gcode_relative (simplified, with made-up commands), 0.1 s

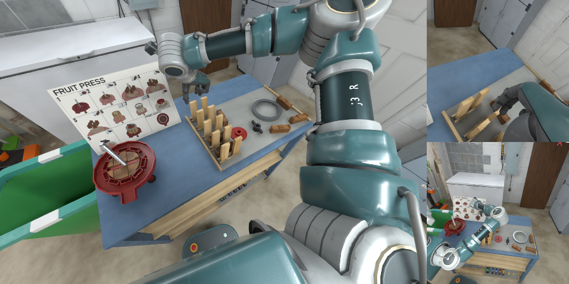R 591 -99 231, 11 12 -99, 62 -79 -3, 53, tips 15 9 124, 24 76 125, 6 78 125, -10 40 66, -22 39 59. Base. Head -18 55. Camera 122 -25 586, 54 -18 -82, -32 -95 0

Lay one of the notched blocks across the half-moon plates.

G91 G1 X-3.8 Y-11.0 Z-4.4 A0.4 B-0.3 C6.8 S41.9
M100 (thumb) 0.0 -1.8 -0.2
M100 (middle) 0.0 1.1 0.0
